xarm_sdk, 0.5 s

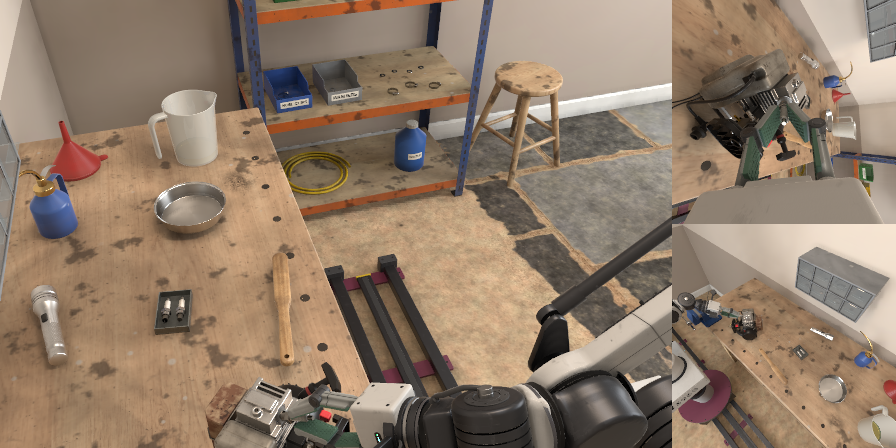R 502 -142 181, 66 -59 -47, 17 -49 85, 10. Camera 583 284 863, -22 -73 -65, -96 29 0
arm.set_servo_cartesian([501.7, -141.8, 181.3, 119.1, -12.8, 41.1])
arm.set_gripper_position(70)

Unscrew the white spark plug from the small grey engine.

arm.set_servo_cartesian([501.7, -141.7, 181.3, 118.1, 0.4, 48.2])
arm.set_gripper_position(3)
